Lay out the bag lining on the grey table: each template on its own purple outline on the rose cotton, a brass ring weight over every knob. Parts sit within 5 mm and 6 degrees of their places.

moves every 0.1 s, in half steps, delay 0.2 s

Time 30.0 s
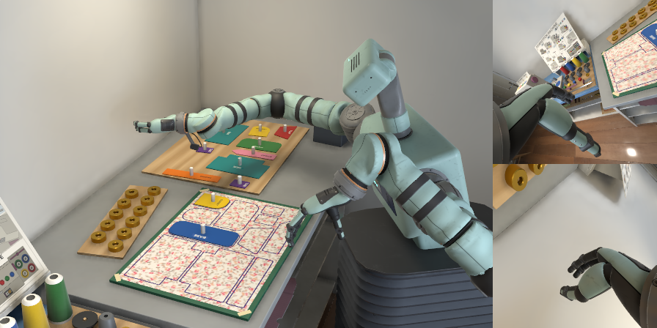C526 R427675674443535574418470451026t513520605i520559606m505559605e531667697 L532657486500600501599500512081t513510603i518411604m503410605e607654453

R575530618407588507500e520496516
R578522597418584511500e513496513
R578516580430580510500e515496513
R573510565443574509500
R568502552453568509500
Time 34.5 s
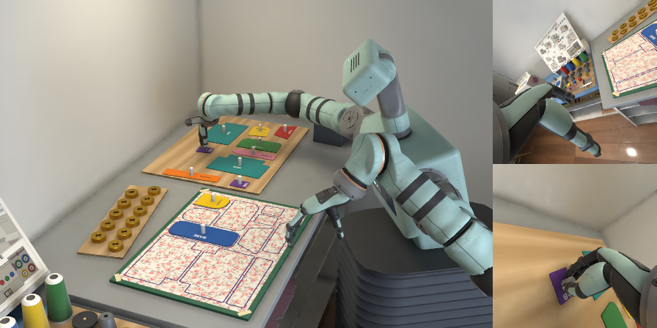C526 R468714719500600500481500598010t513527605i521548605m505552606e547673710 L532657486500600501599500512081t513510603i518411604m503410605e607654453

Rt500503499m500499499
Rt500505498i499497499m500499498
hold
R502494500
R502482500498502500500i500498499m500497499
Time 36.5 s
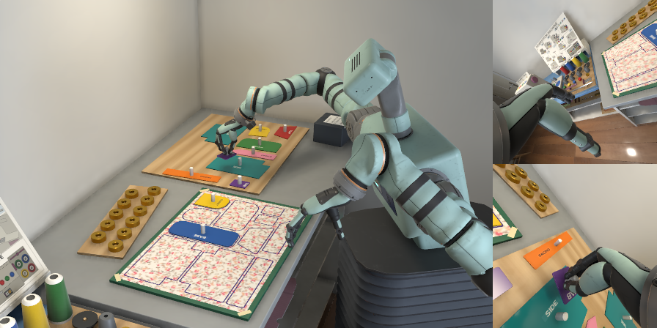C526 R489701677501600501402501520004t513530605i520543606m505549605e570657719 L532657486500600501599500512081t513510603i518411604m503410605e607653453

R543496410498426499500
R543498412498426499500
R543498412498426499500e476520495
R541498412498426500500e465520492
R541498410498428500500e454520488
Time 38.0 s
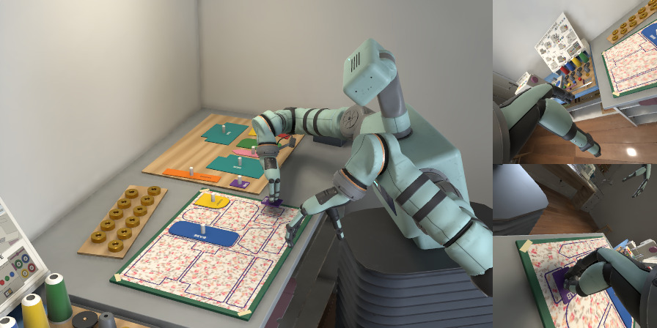C526 R521709615500600501505501400004t513530605i520543606m505550605e542685703 L532657486500600501599500512081t513510603i518411604m503410605e607653453

hold
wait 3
R500498502
R501498504
Rt501505499i500499500
hold
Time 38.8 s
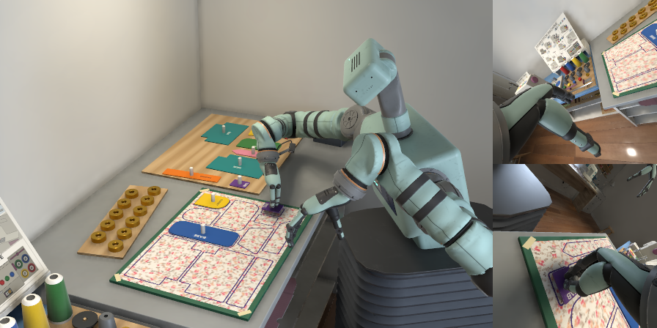C526 R521712614500600501506501400004t513530605i520543606m505550605e542688702 L532657486500600501599500512081t513510603i518411604m503410605e607653453

hold
R501504498498500500500
R503508497
R504510499498500499500
R504508499
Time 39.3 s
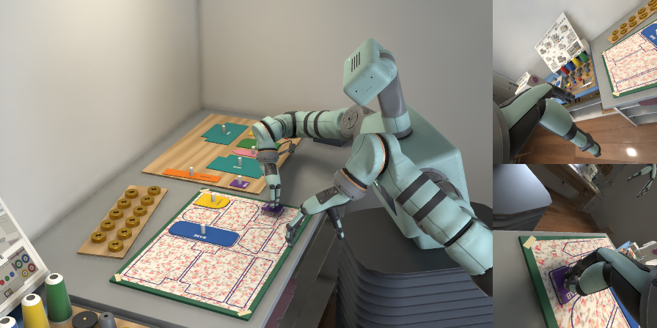C526 R521712614500600500506500400003t514531605i521544606m505550606e543689702 L532657486500600501599500512081t513510603i518411604m503410605e607653453

hold
hold
R502500500500500502500t500503499
Rt500501500i500499500m500499500
R500502502t500499500i500501500m500501500
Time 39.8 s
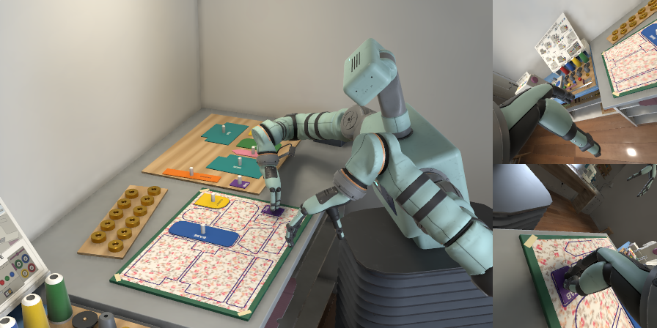C526 R522714614500600499506499400003t513530605i521543606m505549605e543690702 L532657486500600501599500512081t513510603i518411604m503410605e607653453

Rt500499500i500502500m500502500
Rt500498500i500503500m500503500
R502496500t500498500i500505500m500503500
R502484500t500494500i500509500m500505500
R502468501t500490500i501518500m500510500
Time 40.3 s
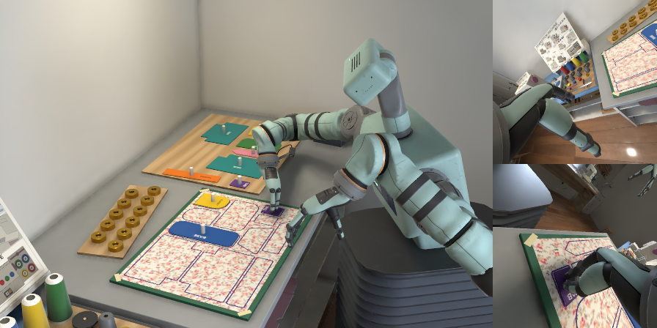C526 R521715614500600500506500400006t513528605i520543606m505552605e544691702 L532657486500600501599500512081t513510603i518411604m503410605e607653453

R500456508t500493500i500514499m500507500
R496452519t500496499m500503500e496470509
R490464545502502500500e520474524
R482478574
R476488600500504500500
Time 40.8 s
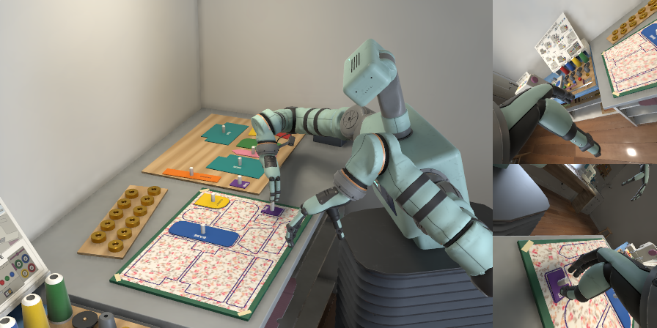C526 R520706617500600500505500400027t513520605i520559606m505560605e542685704 L532657486500600501599500512081t513510603i518411604m503410605e607654453

R471496615e576476544
R469498624500504500500e569482533
R468498627502504500500e557484524
R470500626502504500500e545486516
R470500626502504501500e533490511
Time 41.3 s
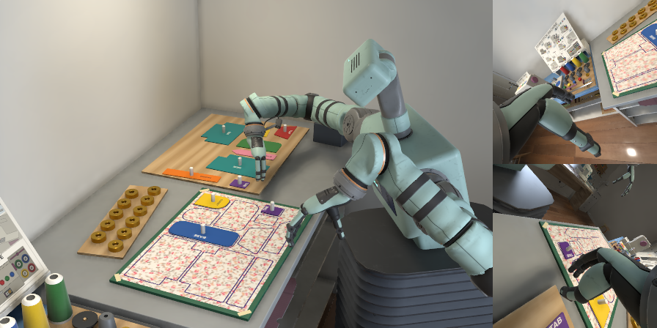C526 R511704645500600499502499400027t513519604i520559605m505559605e559678715 L532657486500600501599500512081t513510603i518411604m503410605e607654453

R470500626502504501500e522490507
R471500622502504500500e507490503
R475504604504504499500
R480508583
R488510552
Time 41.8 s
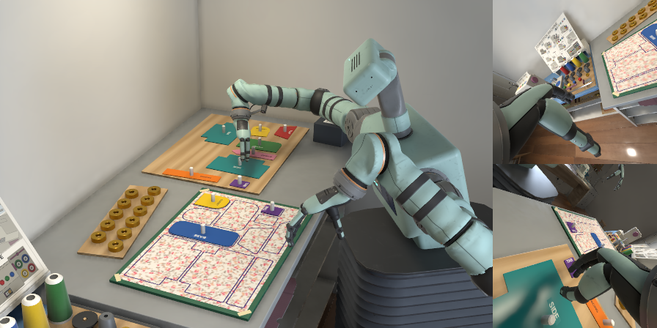C526 R501704678500600499498499400027t513519604i520559605m505559605e568675719 L532657486500600501599500512081t513510603i518411604m503410605e607653453

R494508526502502500500
R500504510
hold
hold
hold
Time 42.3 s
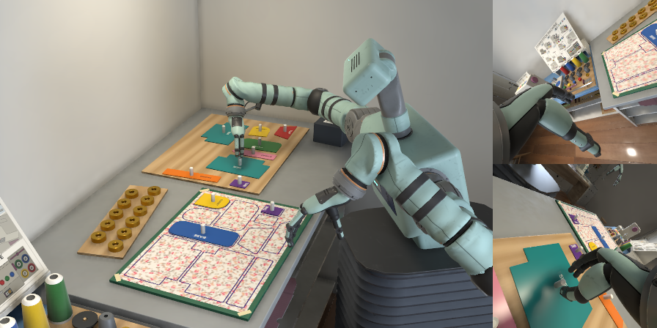C526 R498706688500600500497500400027t513519604i520559605m505559605e567674718 L532657486500600501599500512081t513510603i518411604m503410605e607653453

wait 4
R503514497t499504501i500494500m500495500
R503532497
R504536499t500505500i500494500m500495500
R504530499t500506500i500494500m500494500
R502516500t500506500i500494500m500495500
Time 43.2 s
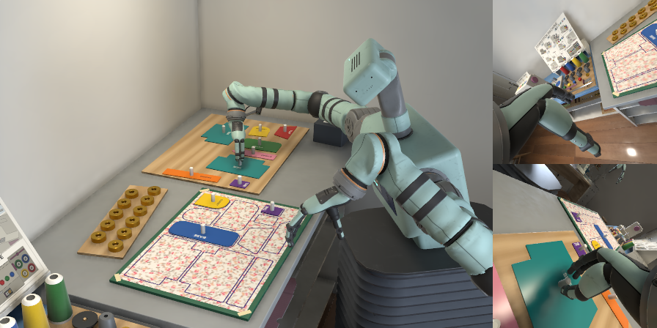C526 R498711688500600500497500400020t513522605i520554606m505555605e567677718 L532657486500600501599500512081t513510603i518411604m503410605e607653453

Rt500505500i500494500m500494500
Rt500506500i500494500m500494500
Ri500493500m500494500
Rt500502499i500497499m500498499
Rt500506498i499497498m500498498
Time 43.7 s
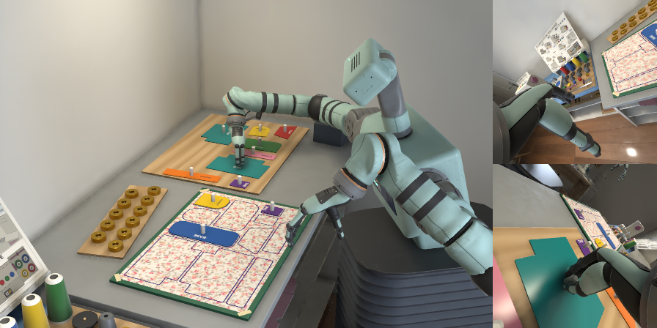C526 R498715688500600500497500400006t513529605i520547606m505548606e567680718 L532657486500600501599500512081t513510603i518411604m503410605e607653453

hold
Rt501507498i499498499
R504492499t501506498
R504480499
R501466498
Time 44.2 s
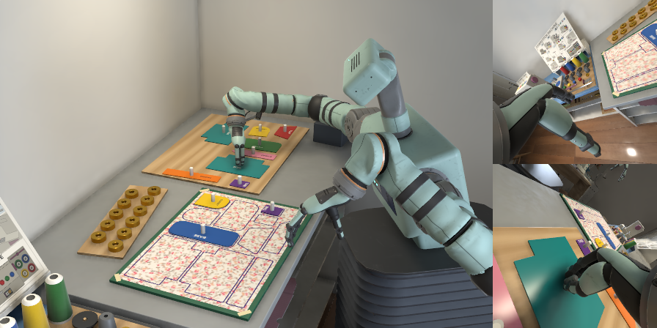C526 R498715688500600500497500400005t512529605i520546606m505548605e567680718 L532657486500600501599500512081t513510603i518411604m503410605e607653453

R498450492498502500500
R496440482498506500500
R486450458500514500500
R473466430500524500500
R464482406500532502500
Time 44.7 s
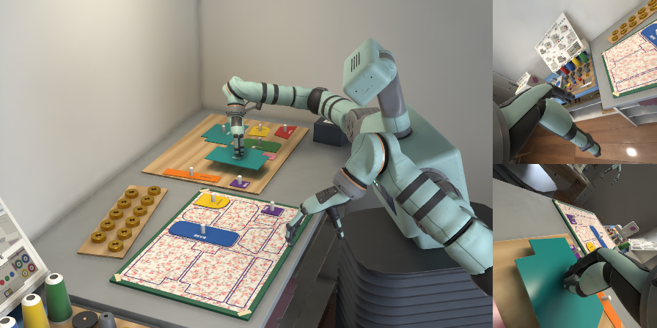C526 R497704685500600500493500400005t513530604i520547606m505548605e567674719 L532657486500600501599500512081t513510603i518411604m503410605e607653453

R456492391500538502500e455518484
R452496384498540500500e441522477
R451496380498542500500e434520470
R453496379499542502500e425520462
R453494379499542504500e419520451
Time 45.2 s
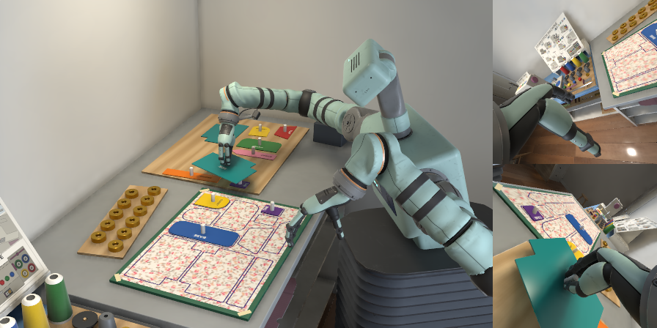C526 R487701657501600501462501408005t513530604i520547606m505548605e556674715 L532657486500600500599500512081t513510603i518411604m503410605e607654453

R453496379497542503500e414520440
R453496377497542503500e409518427
R453496377499540502500e408516415
R451496378499540502500e411508402
R451496380499542502500e419502391
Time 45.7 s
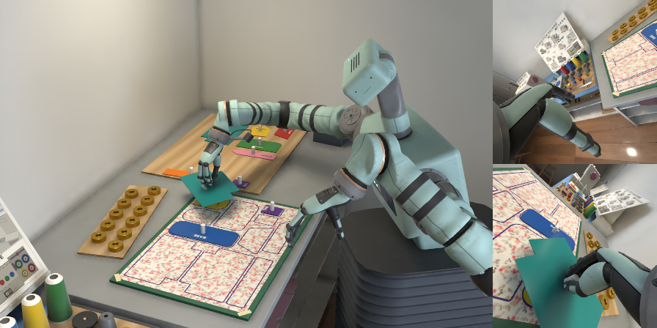C526 R475701624501600501429501429005t513530604i520547606m505548605e535678699 L532657486500600500599500512081t513510603i518411604m503410605e607654453

R453496379500542502500e427498381
R453496379500542502500
R453496379499542504500
R453496379499542504500
R454498381500542502500
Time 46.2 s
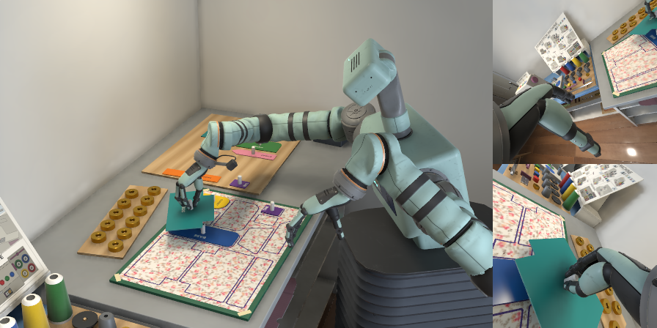C526 R463701591501600501408501462005t513530604i520547606m505548605e515677669 L532657486500600501599500512081t513510603i518411604m503410605e607653453

R457504387500538502500
R461512396499536504500
R474526424499528504500
R485538452501518504500
R493538477
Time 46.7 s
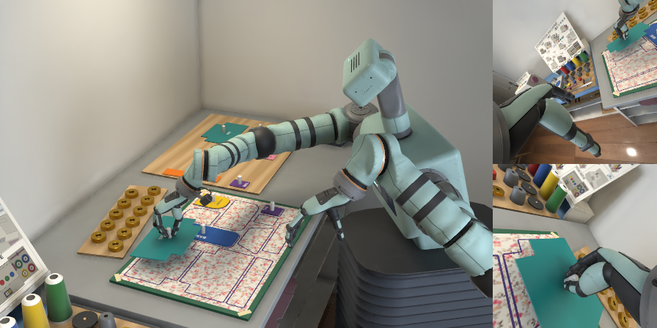C526 R452703560501600500400501497005t513530604i520546606m505548605e512671629 L532657485500600501599500512081t513510603i518411604m503410605e607653453

R499528494499502502500
R502514501
R504502501
hold
hold
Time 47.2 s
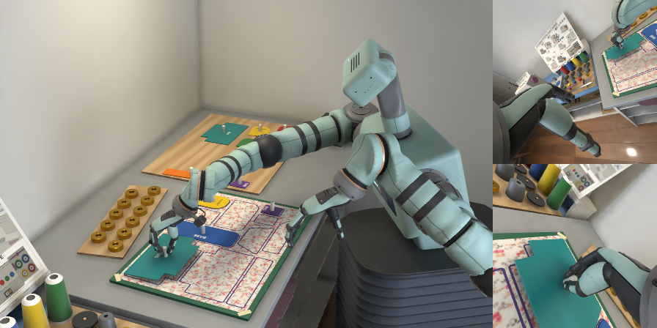C526 R450711555500600500400500502004t513530604i520546606m505548606e516672618 L532657486500600501599500512081t513510603i518411604m503410605e607653453

hold
hold
R503496505
hold
R505496505
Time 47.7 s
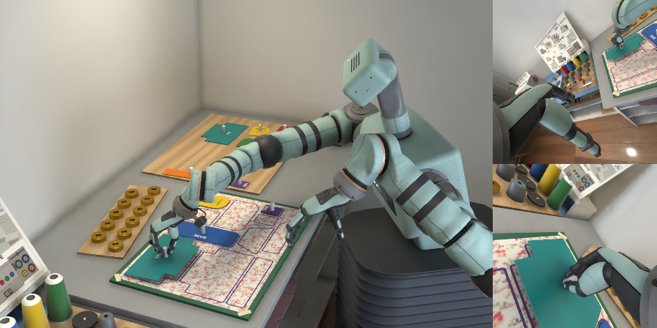C526 R450712555500600500400500502004t513530604i520546606m505548606e516672618 L532657486500600501599500512081t513510603i518411604m503410605e607653453

hold
hold
hold
R505502503
R505508505500498500500
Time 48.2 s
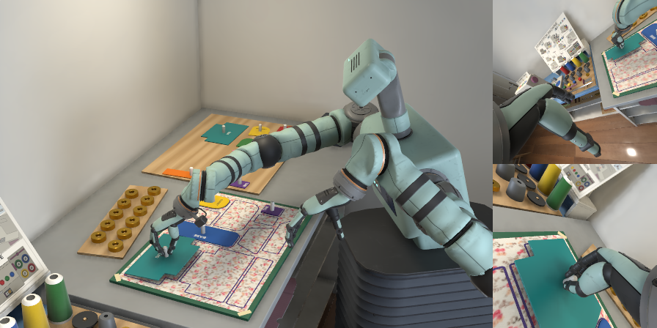C526 R450712556500600500400500502004t513530604i520546606m505548606e516673618 L532657486500600501599500512081t513510603i518411604m503410605e607653453

R505510505
R505508503
hold
hold
hold
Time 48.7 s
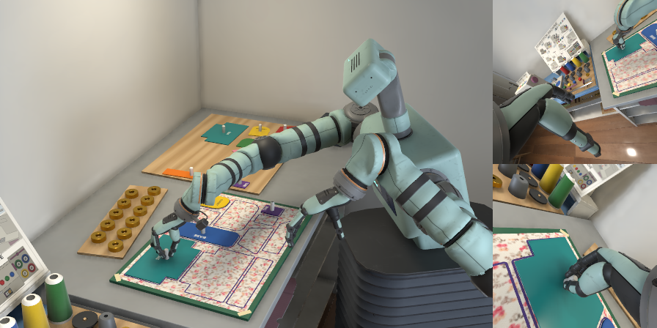C526 R451714556500600500400500501004t513530604i520546606m505548605e516674619 L532657486500600501599500512081t513510603i518411604m503410605e607653453

R502502501500500498500t500502500i500499500m500498500
Rt501500500i500501500m500500501
R503502503t500499500m500501500
Rt500498500i500502500m500502500
Rt500498500i500502500m500503499
R502494501t500497500i500503500m500503500
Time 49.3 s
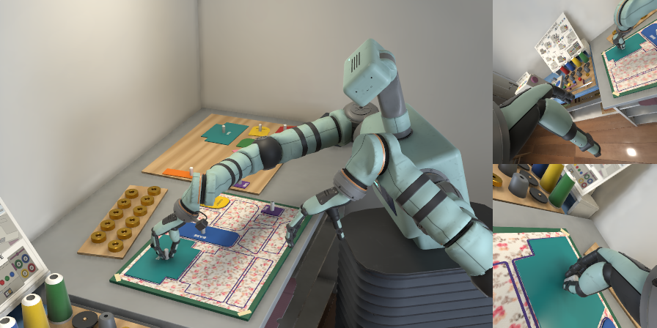C526 R451715556501600500400501501006t513529605i520547606m505549606e516674619 L532657486500600501599500512081t513510603i518411604m503410605e607653453

R504482501t500492500i500510500m500508500
R505468503i500511500m500508500
R505458511i500508500
R507454523
R514464550
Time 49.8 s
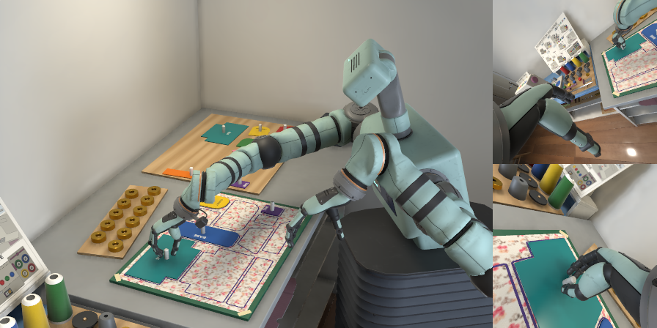C526 R451711556500600500400500501023t513521605i520557606m505558605e515672620 L532657486500600501599500512081t513510603i518411604m503410605e607653453

R519478580e484510588
R523488610e488516616
R528494629500502498500e499520628
R532498636
R532498636
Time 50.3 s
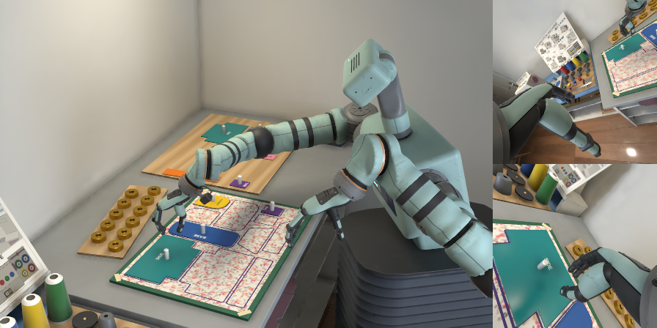C526 R453704572500600500400500501026t513520605i520559606m505559605e511674638 L532657486500600501599500512081t513510603i518411604m503410605e607653453

R532498636
R532498636501502498500
R530498639
R530498639
R530498639
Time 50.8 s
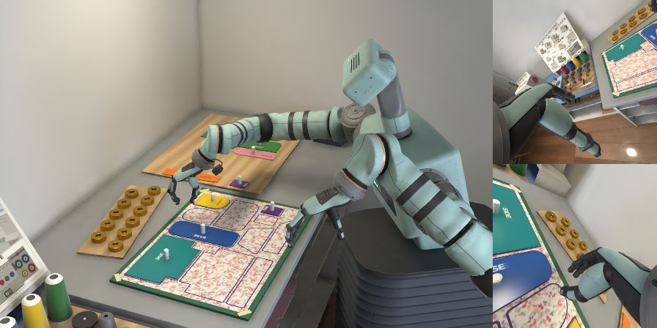C526 R460704609500600500400500503026t513520605i520559606m505559605e517677674 L532657486500600501599500512081t513510603i518411604m503410605e607654453

R530498637500502500500
R530498637
R530498637
R532498636501502498500
R531496634
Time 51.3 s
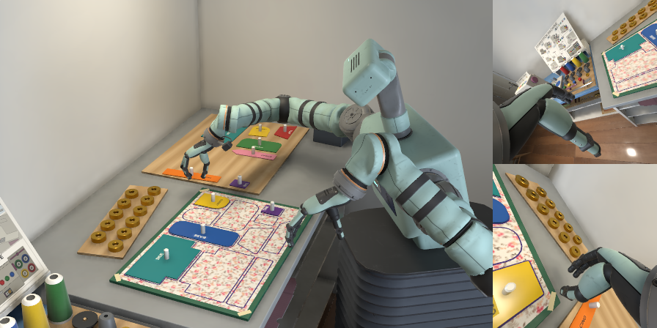C526 R466704647500600499400500504026t513520605i520559606m505559605e538673703 L532657486500600501599500512081t513510603i518411604m503410605e607654453

R531498634
R529498635
R531498632
R531498632
R531496632500502500500
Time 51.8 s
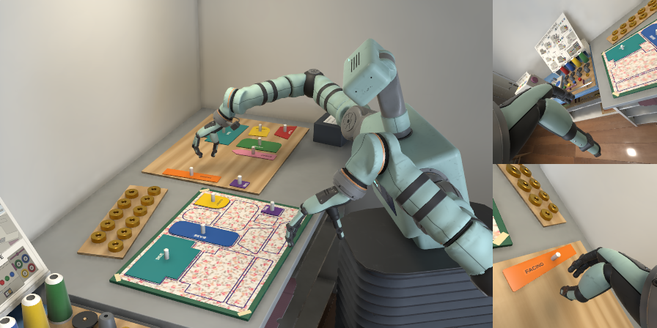C526 R472704684501600500400501504026t513520605i520559606m505559605e562655716 L532657486500600501599500512081t513510603i518411604m503410605e607654453

R529494633
R529496635
R531498634
R533498634502502500500
R532498628
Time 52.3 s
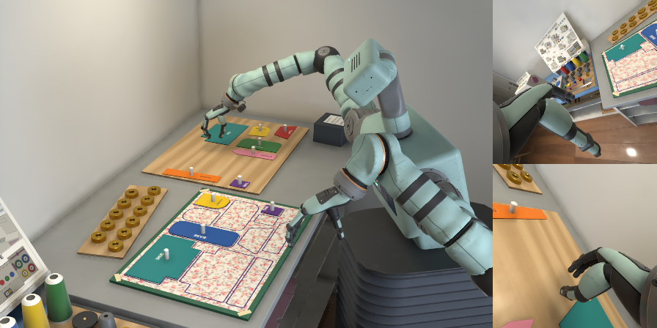C526 R478704721501600499400501505026t513520605i520559606m505559605e570637714 L532657486500600501599500512081t513510603i518411604m503410605e607654453

R527504609
R522508585
R516510552
R509510521
R505504503
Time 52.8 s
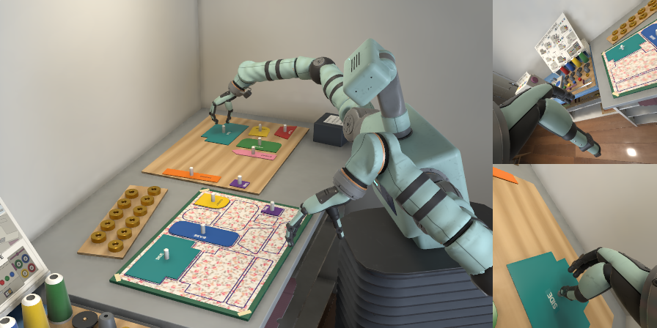C526 R483705754500600500400500506026t513520605i520559606m505559605e567648717 L532657486500600501599500512081t513510603i518411604m503410605e607654453

hold
R503498497
hold
hold
hold
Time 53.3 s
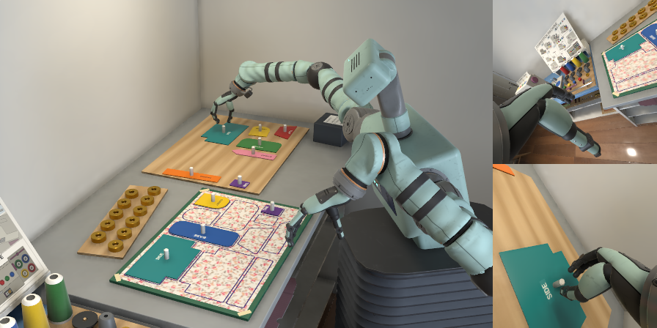C526 R484706757501600500400501506026t513520605i520559606m505559605e566651717 L532657486500600501599500512081t513510603i518411604m503410605e607653453

R501496496
R501496494
hold
R503496497
hold
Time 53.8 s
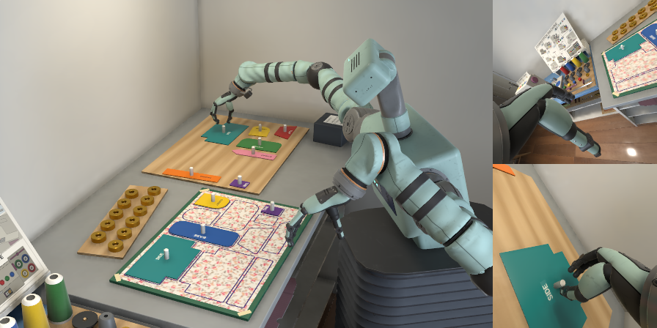C526 R484707757501600500400501506026t513520605i520559606m505559605e566651717 L532657486500600501599500512081t513510603i518411604m503410605e607653453

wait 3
R501496498e503518503
Re506530507
Re506536509
Re508536506
Re506544507
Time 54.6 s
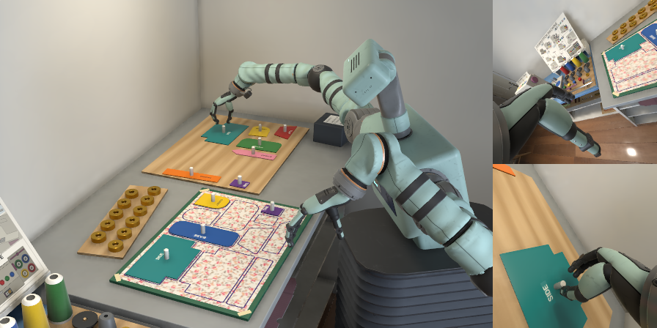C526 R483707756501600500400501506026t513520605i520559606m505559605e567654718 L532657486500600501599500512081t513510603i518411604m503410605e607654453

Re503548503
Re499552502
Re492558500
Re486560495
Re481558490
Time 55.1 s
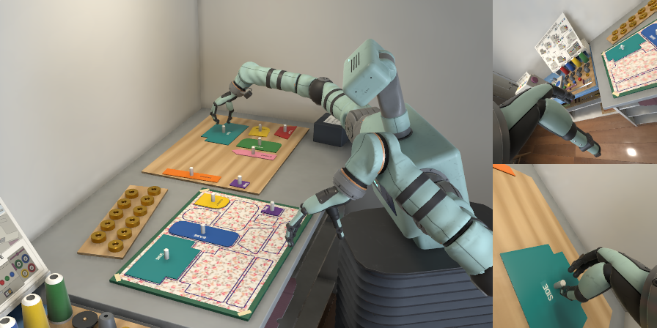C526 R484707756501600500400501506026t513520605i520559606m505559605e569665720 L532657486500600501599500512081t513510603i518411604m503410605e607654453

R503496497e484540491
Re490520494
hold
hold
R502512500500500502500t500503500i500498500m500499500
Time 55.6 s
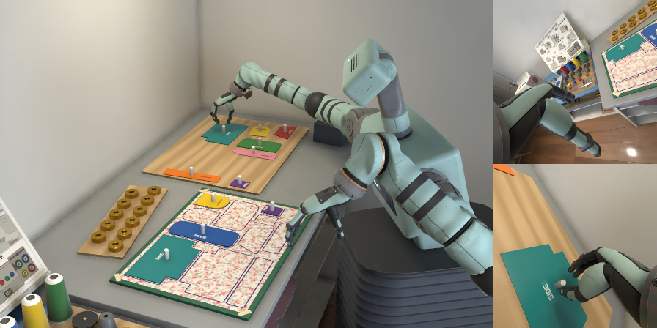C526 R484707756501600500400501506026t513520605i520559606m505559605e566677718 L532657486500600501599500512081t513510603i518411604m503410605e607654453

R504528499t500506500i500494500m500495500
R504532499i500494500
R502528500t500505500i500493500m500495500
R501516498t499505500i500493500m500495500
Rt499505500i500493500m500495500
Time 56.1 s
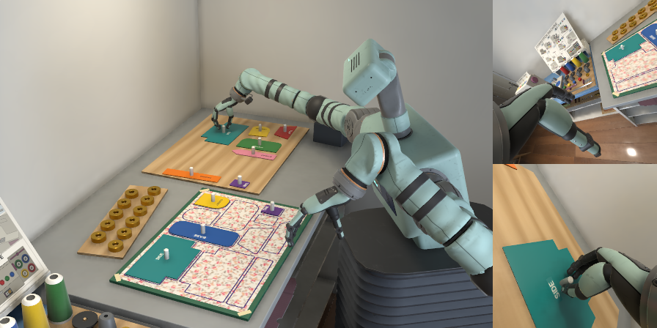C526 R484713756500600500400500506017t513525605i520554606m505555605e567681718 L532657486500600501599500512081t513510603i518411604m503410605e607654453

Rt500505500i500493500m500495500
Ri499493499m500494500
Rt500500499i499498499m500494500
R502496500t500504499i499496499m500499499
R502494500t501508498i499496499m500500499
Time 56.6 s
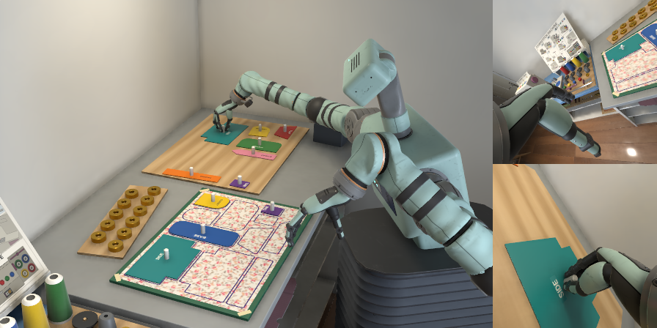C526 R484714756500600500400500506005t512529605i521546606m506548606e567682717 L532657486500600501599500512081t513510603i518411604m503410605e607654453

R502480500
R503464497t501507498m500499499
R502448491m500497498
R501440479
R501450451
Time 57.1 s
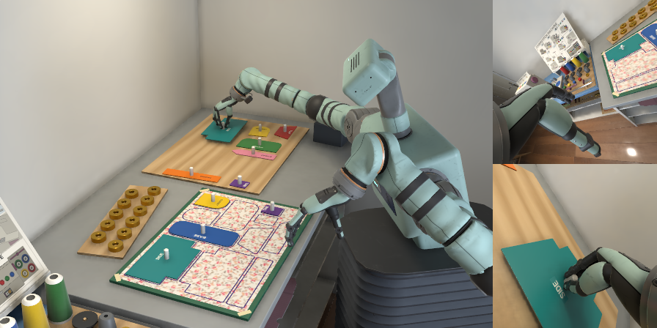C526 R484710756500600500400500506004t512530605i521546606m506549606e567680718 L532657486500600501599500512081t513510603i518411604m503410605e607654453

R498466422
R496482396
R496492378
R494498370
R496498367
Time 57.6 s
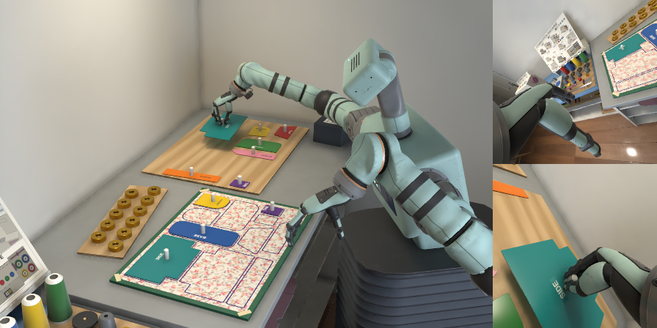C526 R483701737500600501400500507004t512530605i521545606m506548605e574677720 L532657486500600500599500512081t513510603i518411604m503410605e607653453

R495496366
R496496367
R494496368
R493496366e462456495
R493496366
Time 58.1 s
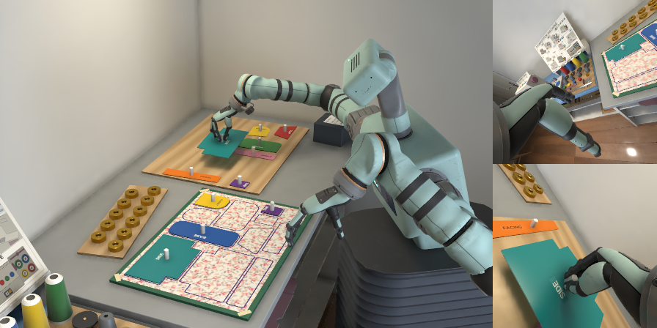C526 R483701702500600501400500507004t512530605i521545606m506548605e577672721 L532657486500600501599500512081t513510603i518411604m503410605e607653453

R496496367e439444485
R497498373e428494480 Le496500501
R496496378e412548473
R493494372
R494496368
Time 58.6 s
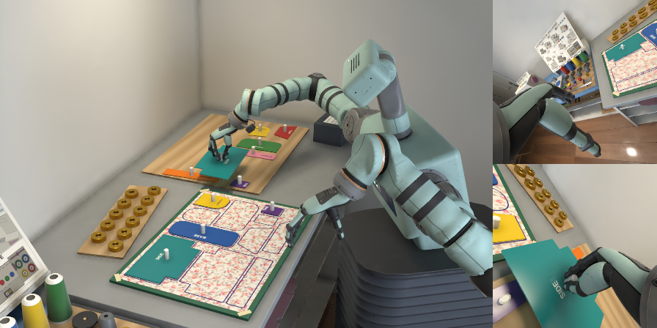C526 R483701666500600501400500507004t512530605i521545606m506548605e563661717 L532657486500600501599500512081t513510603i518411604m503410605e607654453

R494496368
R494494370
R494494370
R494494370e408516398
R495494372e419512391
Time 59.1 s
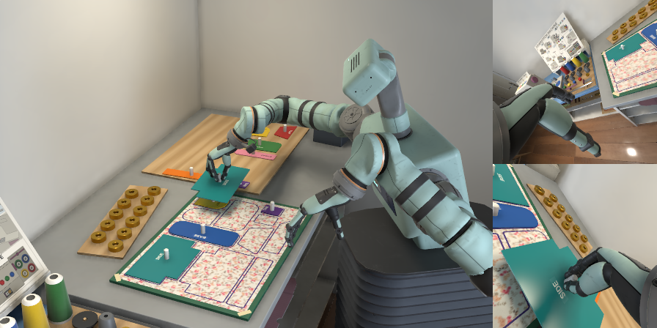C526 R482701630500600501400500506004t512530605i521545606m506548605e535674700 L532657486500600500599500512081t513510603i518411604m503410605e607654453

R497494371t502506499m499498500
R497496371
R495496372
R495496372e468502378
R495496372496498501500e479506375
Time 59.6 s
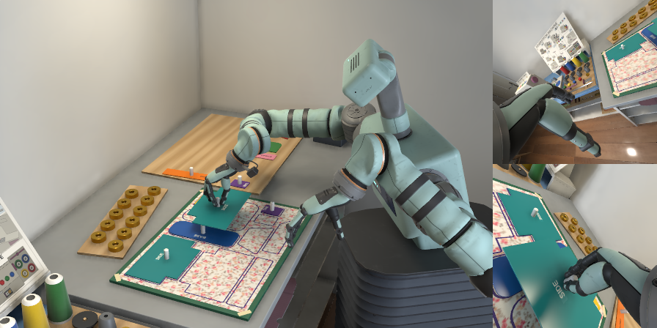C526 R482701594500600501400500506004t512530605i521545606m505548606e515673669 L532657486500600501599500512081t513510603i518411604m503410605e607654453

R495496374e491504375
R495498374
R495502380
R495512390
R495526419
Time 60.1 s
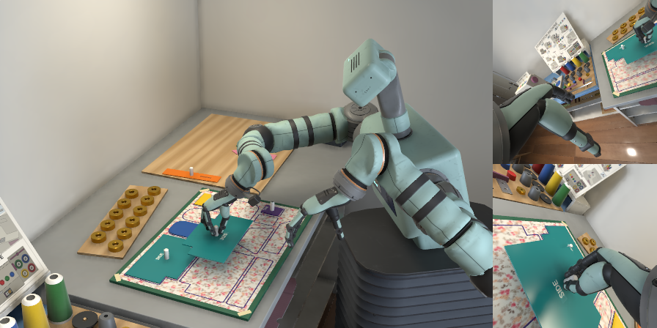C526 R482701558500600501400500506004t513530605i521546606m505548606e511672634 L532657486500600501599500512081t513510603i518411604m503410605e607653453

R496538448
R498538476
R499530496
R499516504498500500500
R501504504
